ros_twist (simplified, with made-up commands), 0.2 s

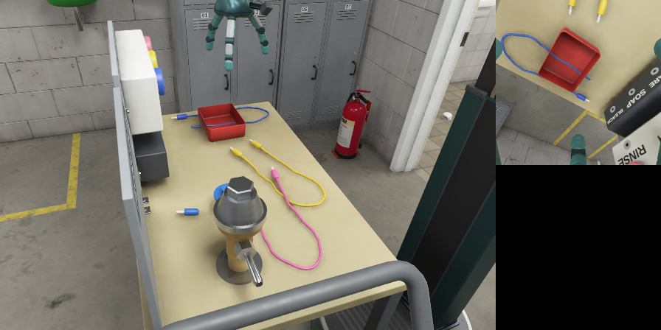R 457 -388 263, 0 0 -100, 100 0 0, 148, tips 0 -84 153, 73 42 153, -73 42 153. Camera 782 454 583, -32 -73 -60, -92 39 3

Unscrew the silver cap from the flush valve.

twist: {linear: {x: 0.000, y: 0.000, z: 0.000}, angular: {x: 0.00, y: 0.00, z: 0.00}}
gripper: {position: 0.148}
thumb: {thumb_x: 0.000, thumb_y: 0.000, thumb_z: 0.000}
index: {index_x: 0.000, index_y: 0.000, index_z: 0.000}
middle: {middle_x: 0.000, middle_y: 0.000, middle_z: 0.000}
